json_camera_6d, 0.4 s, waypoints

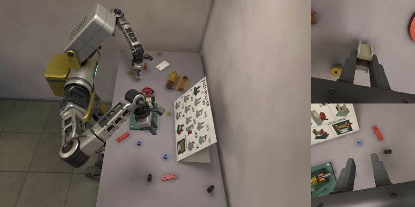R -6 116 962, 35 65 68, -9 74 -66, 29. L -121 -215 1523, -6 59 80, -6 80 -60, 22. Base. Camera 1166, 6 -59 -80
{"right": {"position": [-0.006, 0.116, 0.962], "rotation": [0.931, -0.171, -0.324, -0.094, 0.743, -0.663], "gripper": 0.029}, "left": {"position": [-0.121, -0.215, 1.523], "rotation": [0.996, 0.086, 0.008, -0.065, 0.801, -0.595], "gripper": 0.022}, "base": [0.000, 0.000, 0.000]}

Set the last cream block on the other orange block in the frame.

{"right": {"position": [-0.006, 0.116, 0.961], "rotation": [0.931, -0.171, -0.324, -0.094, 0.743, -0.663], "gripper": 0.029}, "left": {"position": [-0.105, -0.236, 1.413], "rotation": [0.997, 0.079, 0.022, -0.050, 0.803, -0.594], "gripper": 0.000}, "base": [0.000, 0.000, 0.000]}
